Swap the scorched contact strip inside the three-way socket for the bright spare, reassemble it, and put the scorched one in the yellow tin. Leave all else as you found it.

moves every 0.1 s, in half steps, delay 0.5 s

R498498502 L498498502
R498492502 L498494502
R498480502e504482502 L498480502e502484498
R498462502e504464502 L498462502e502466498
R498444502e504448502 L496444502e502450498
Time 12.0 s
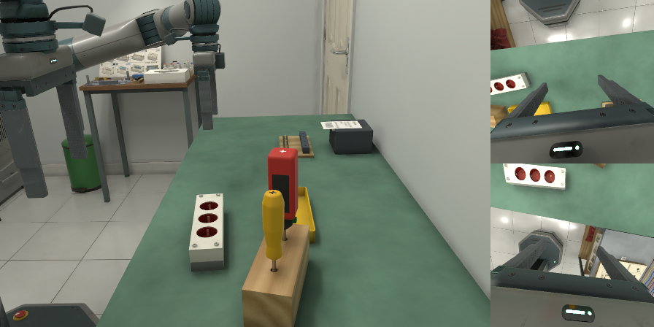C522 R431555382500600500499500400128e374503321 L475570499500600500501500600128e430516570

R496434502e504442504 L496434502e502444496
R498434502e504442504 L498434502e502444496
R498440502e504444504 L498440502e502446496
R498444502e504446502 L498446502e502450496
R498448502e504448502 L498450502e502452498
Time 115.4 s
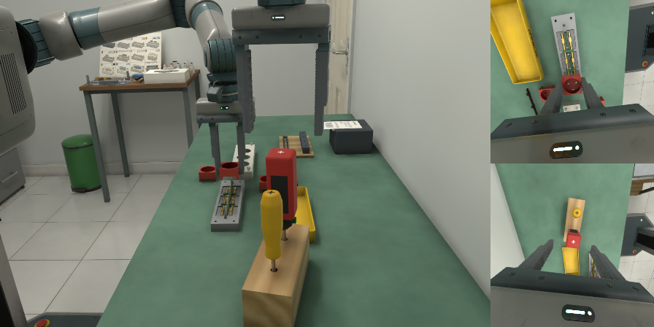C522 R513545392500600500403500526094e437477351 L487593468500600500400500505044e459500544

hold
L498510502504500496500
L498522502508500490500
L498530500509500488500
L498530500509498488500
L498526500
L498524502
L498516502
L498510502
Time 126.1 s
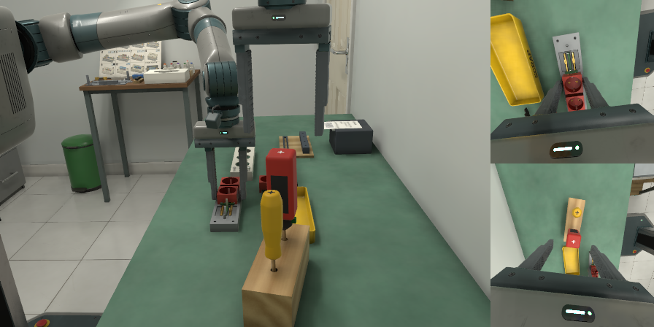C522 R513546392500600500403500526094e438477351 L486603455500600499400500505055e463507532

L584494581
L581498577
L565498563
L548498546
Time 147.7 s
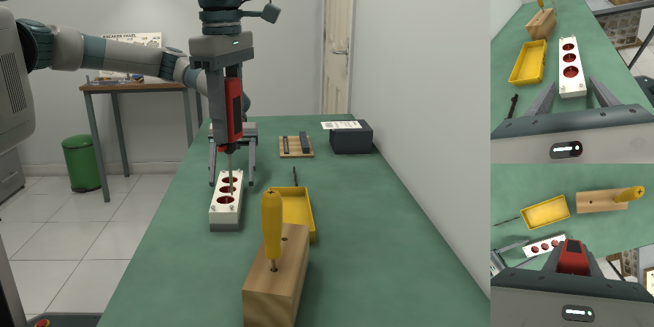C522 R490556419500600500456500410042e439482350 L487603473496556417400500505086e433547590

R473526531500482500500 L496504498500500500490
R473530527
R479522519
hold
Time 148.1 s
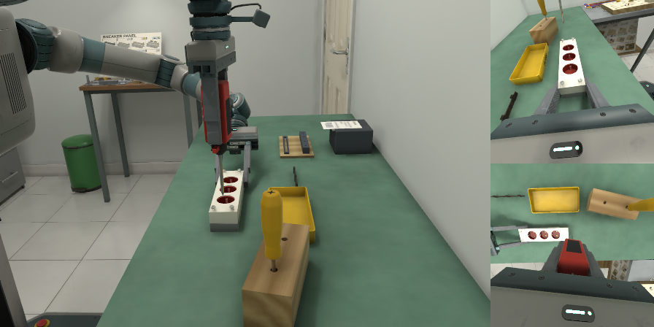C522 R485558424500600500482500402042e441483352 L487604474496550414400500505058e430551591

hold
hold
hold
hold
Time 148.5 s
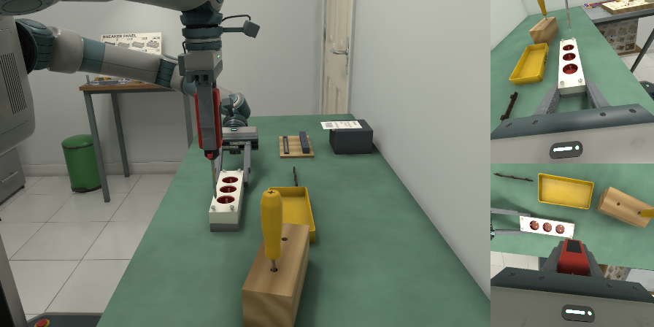C522 R481564430500600500495500400042e443486355 L487604474496550414400500505058e430551591

hold
R500496498
hold
hold
hold
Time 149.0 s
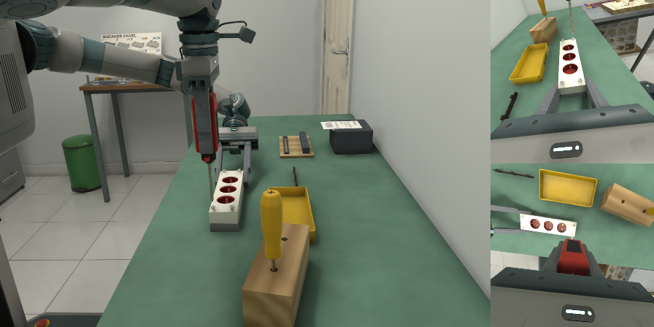C522 R480565431500600500495500400042e444486355 L487604474496550414400500505058e430551591

hold
R498496498
Re500496502
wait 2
R500500498
R500502498
R500510498
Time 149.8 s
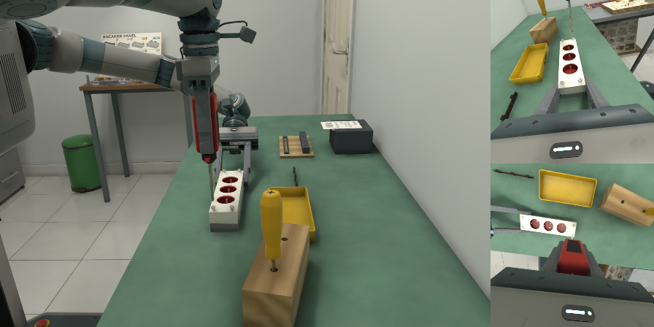C522 R480565431500600500495500400042e444486355 L487604474496550414400500505058e430551591

R500516500
R498518500
R498516500
R498516498
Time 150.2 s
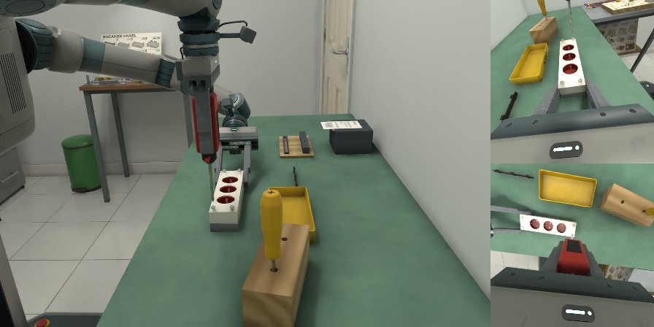C522 R480565431500600500495500400042e443485355 L487604474496550413400500505058e430551591

R498518498
hold
hold
hold
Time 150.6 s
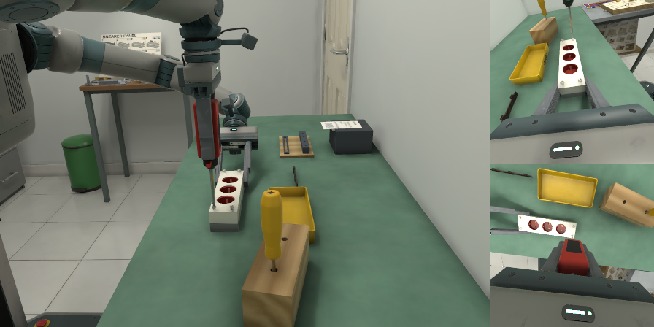C522 R480568431500600500495500400042e444487355 L487604474496550413400500505058e430551591

hold
hold
hold
hold
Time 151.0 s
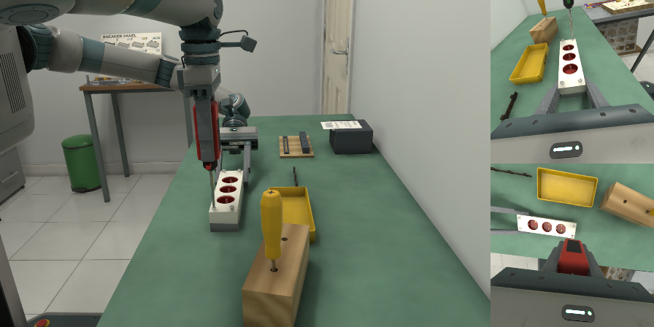C522 R480568431500600500495500400042e444488355 L487604474496550413400500505058e430551590

hold
hold
hold
hold
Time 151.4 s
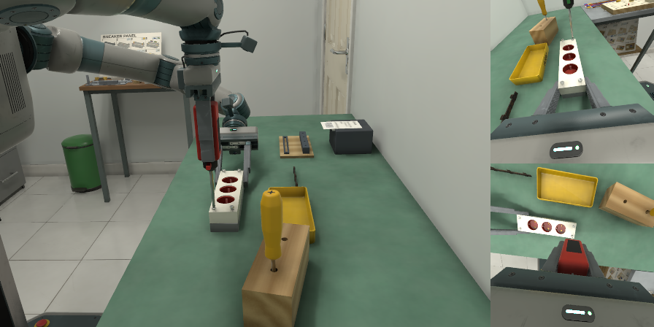C522 R480569431500600499495499400042e444488355 L487604474496550413400500504058e430551590

hold
hold
hold
hold
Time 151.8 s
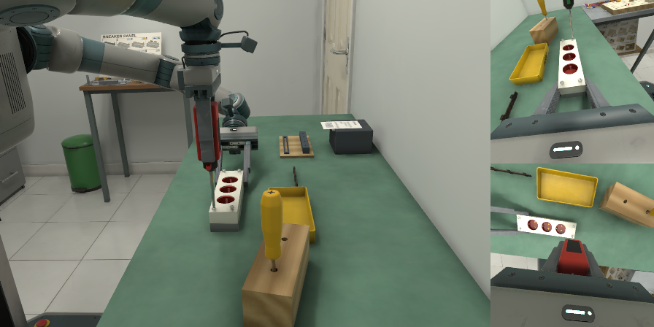C522 R480569431500600500495500400042e444488355 L487604474496550413400500504058e430551590

hold
hold
hold
hold
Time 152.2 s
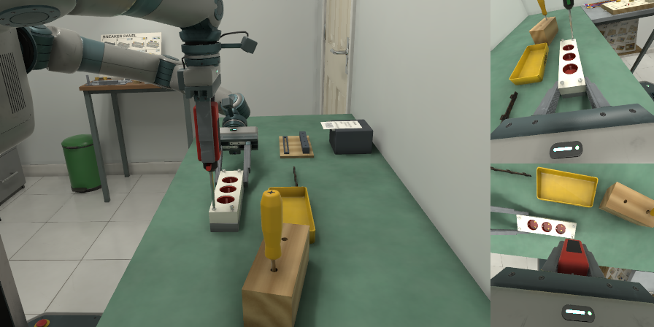C522 R480569431500600500495500400042e444488355 L487604474496550413400500504058e430551590

hold
hold
hold
hold
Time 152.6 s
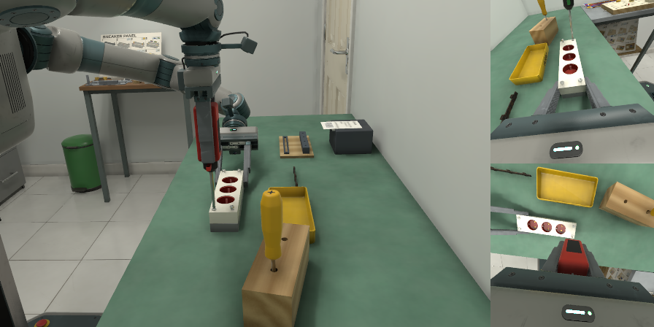C522 R480569431500600500495500400042e444488355 L487604474496550413400500504058e430551591

hold
hold
hold
hold
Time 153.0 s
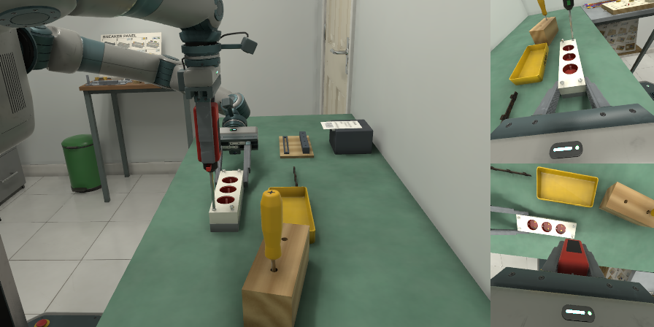C522 R480569431500600500496500400042e444488355 L487604474496550413400500504058e430551591

hold
hold
hold
hold
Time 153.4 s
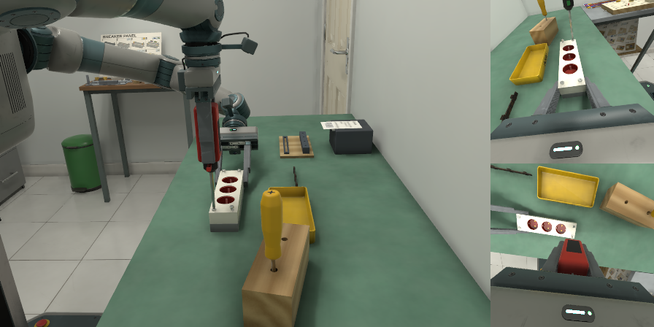C522 R480569431500600500497500400042e444489355 L487604474496550413400501505058e430552591

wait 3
R498504498
R498498498500502500500
R498498498500494500500
R498498498500486500500
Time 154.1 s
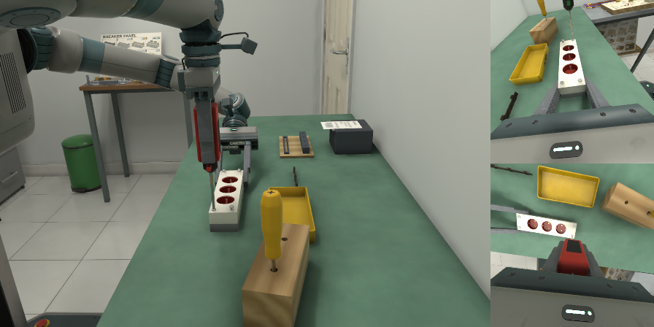C522 R480569431500600500497500400042e444489355 L487604474496550413400501505058e430552590

R498498500500478500500
R498496500500474500500
R498494500
R498490500
R500478508e500488508
R503468520e505480524
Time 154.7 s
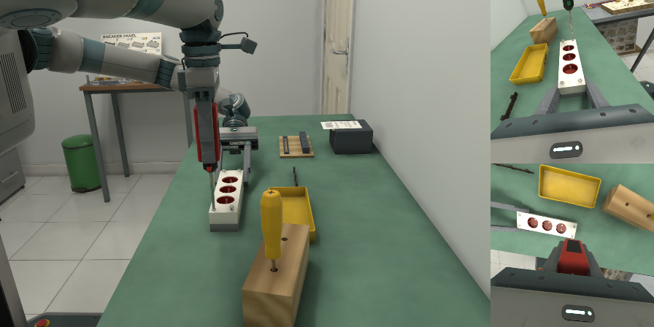C522 R480569431500600500502500400042e444489355 L487604474496550413400501505058e430552591

R512470552500504500500e518482553
R519482581500508500500e529492577
R527492609500510498500e538500604
R529498621500512498500e539506616
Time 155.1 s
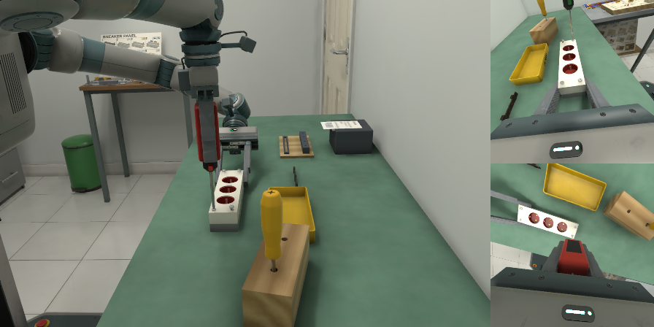C522 R480569431500600500512500401042e445489355 L487604474496550413400501505058e430552591

R531498625502512498500e535506625
R531496625502514498500e529508627
R529496621502512498500e521508625
R527498613502512498500
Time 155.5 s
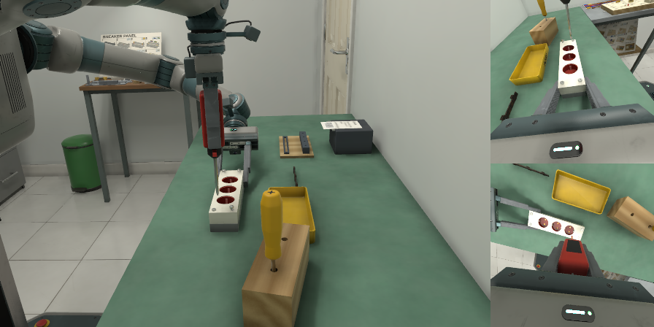C522 R483565440499600500509500400042e447486362 L487604474496550413400501505058e430552591

R522502591500510498500
R517506565
R510504536502504498500
hold
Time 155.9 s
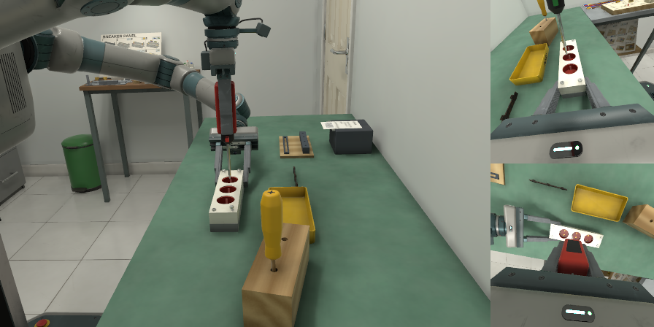C522 R488565462499600499501499400042e453487383 L487604474496550413400501505058e430551591

hold
R498496498500500500500
hold
hold
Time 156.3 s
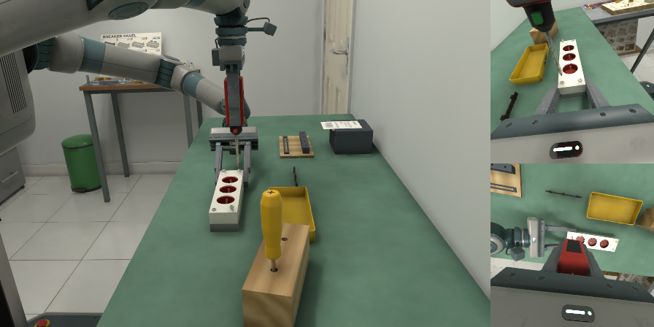C522 R492566478500600499496499400042e455489401 L487604474496549413400501505058e430552591

hold
hold
hold
hold
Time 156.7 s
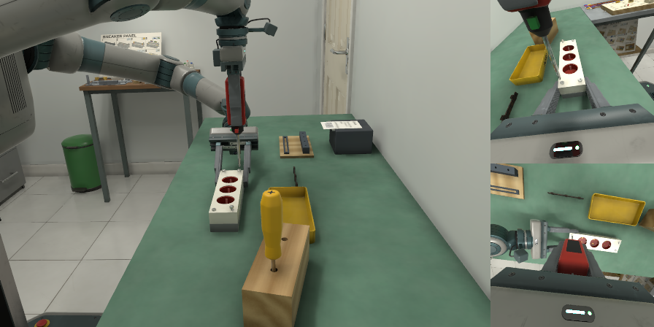C522 R492566479500600500496500400042e455489402 L487604474496549413400501505058e430552591

hold
R496498498
R496502498
R496506498
R498510498
R498510498
R498512498
R498512498
R498516498
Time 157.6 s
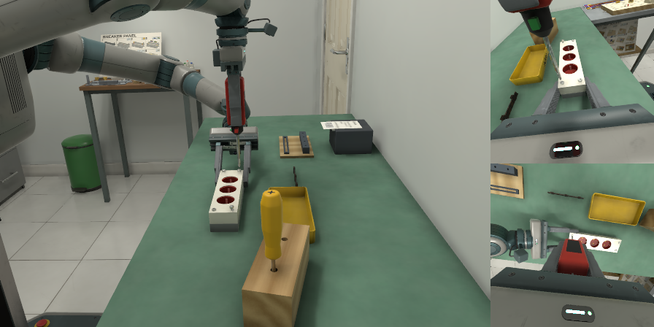C522 R492566479500600500496500400042e455489403 L487604474496549413400501505058e430552591

R498518498
hold
hold
hold
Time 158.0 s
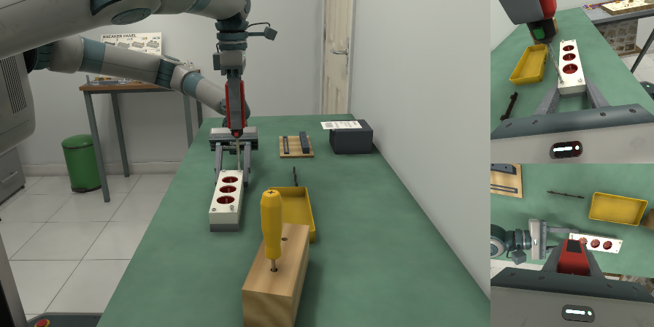C522 R492568479500600500496500400042e455491403 L487604474496549413400500505058e430552591

hold
hold
hold
hold
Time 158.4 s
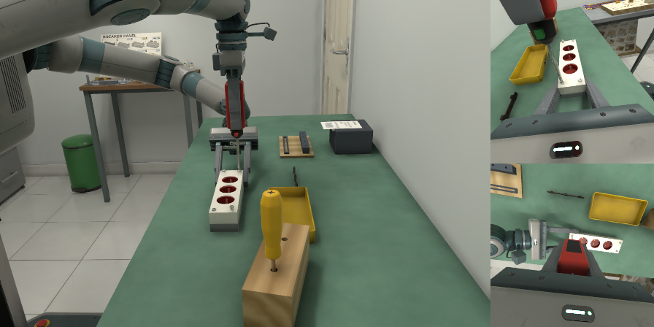C522 R492568479500600500496500400042e455491403 L487604474496549413400500505058e430552590

hold
hold
hold
hold
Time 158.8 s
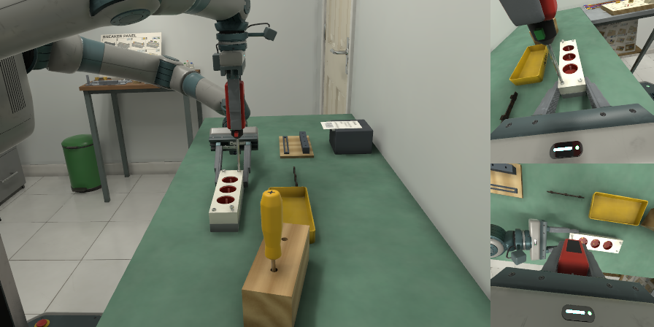C522 R492568479500600500496500400042e455491403 L487604474496549413400500505058e430552590

hold
hold
hold
hold
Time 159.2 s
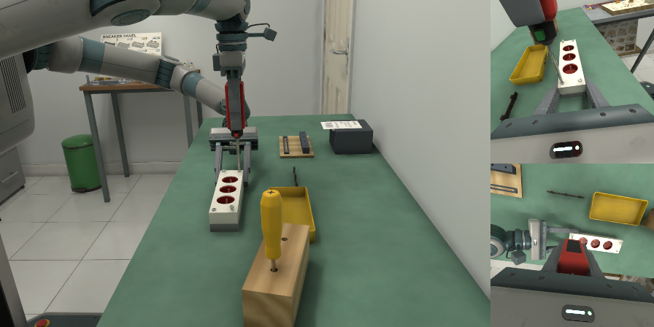C522 R492569479500600500496500400042e455491403 L487604474496549413400500505058e430552590

hold
hold
hold
hold
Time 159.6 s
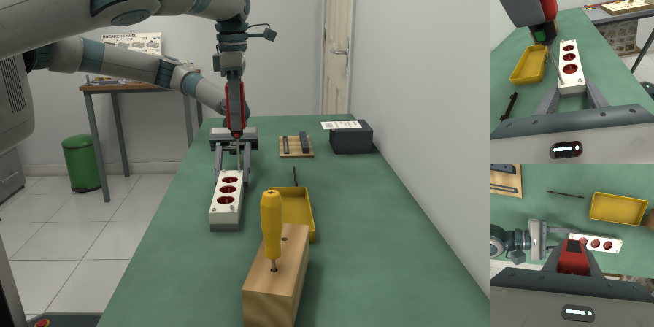C522 R492569479500600500496500400042e455491403 L487604474496549413400500505058e430552590

hold
hold
hold
hold
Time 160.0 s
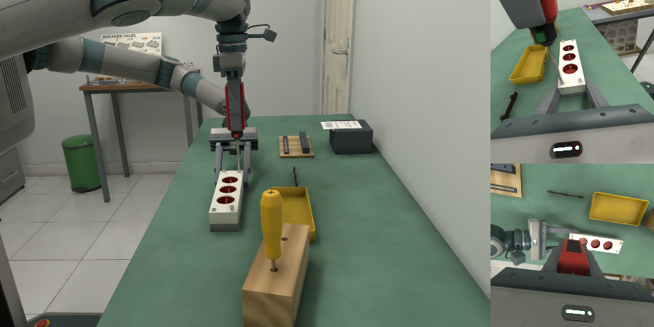C522 R492569479500600500496500400042e455491403 L487605474496549413400500505058e430552590

hold
hold
hold
hold
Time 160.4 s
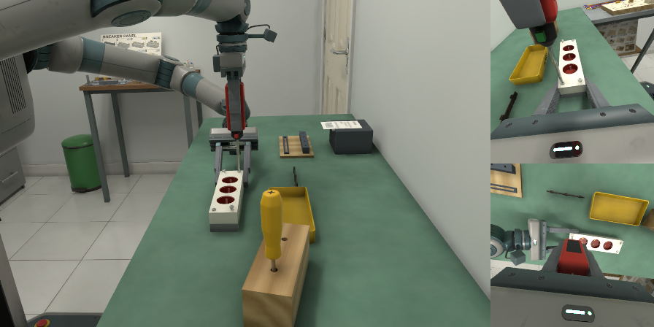C522 R492569479500600500496500400042e455491403 L487605474496549413400500505058e430552590

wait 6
R498504498
R498498498
R498498498500494500500
R498498498500484500500
R498498498500476500500
R498496498500474500500
R498494498500482500500
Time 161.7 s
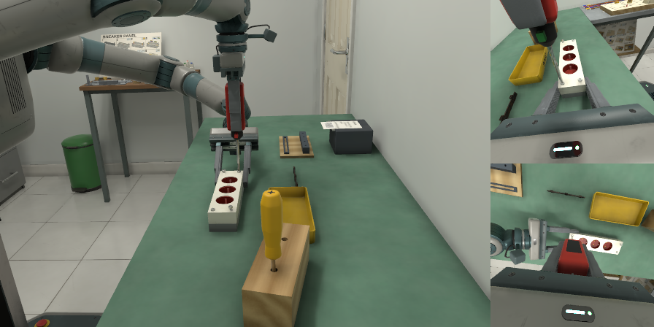C522 R492569479500600500497500400042e455491403 L487605474495549413400500506058e430552590

R496490498
R492478498
R484468499500506500500
R468470499502516500500
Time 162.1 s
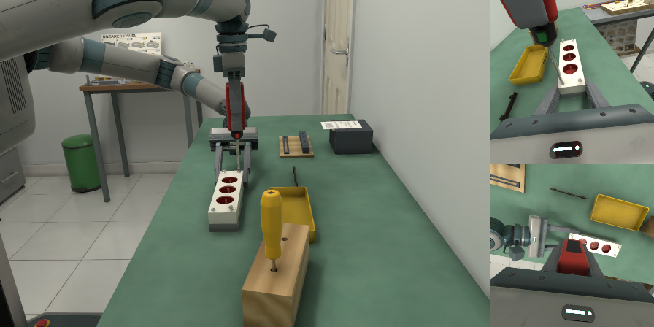C522 R492569479500600500506500400042e455492403 L487605474496549413400500505058e430552590

R454484500502524500500
R452496500500524500500e493482488
R460504500500520500500e496488496
R476504499
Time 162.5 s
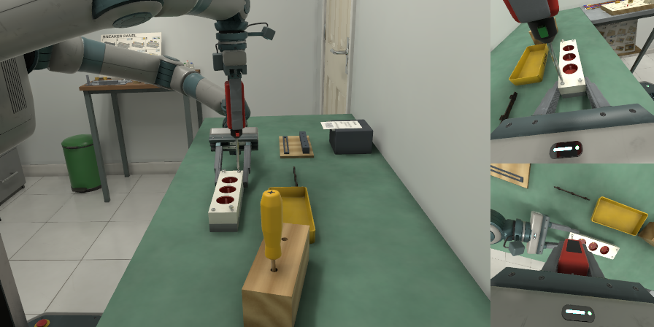C522 R491567479500600499511499401042e455491402 L487605474496549413400500505058e430552591

hold
hold
hold
hold
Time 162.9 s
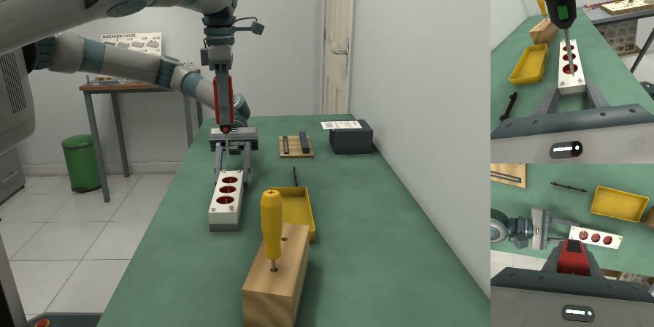C522 R485565479500600500499500400042e454488400 L487605474496549413400500505058e430552591

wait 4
R496498500
R496502500
R496506500
R498510498
R498510498
R498510498
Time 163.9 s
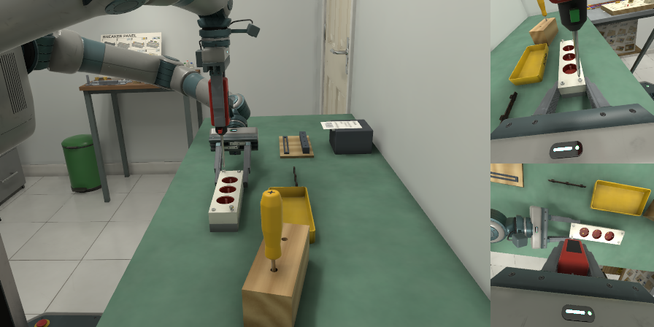C522 R483566479500600500496500400042e454487400 L487605474496549413400500505058e430552591

R498512498
R498516498
R498518498
hold
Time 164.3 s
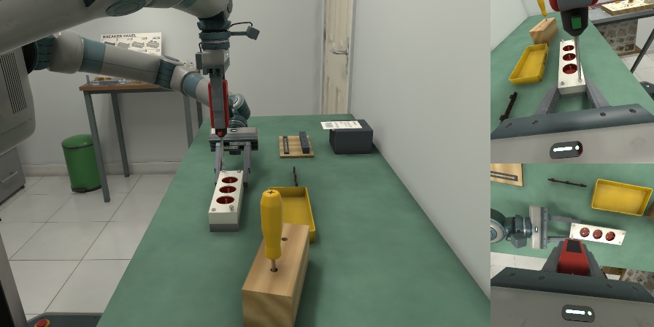C522 R482568480500600500496500400042e454487400 L487605474496549413400500505058e430552591

hold
hold
hold
hold
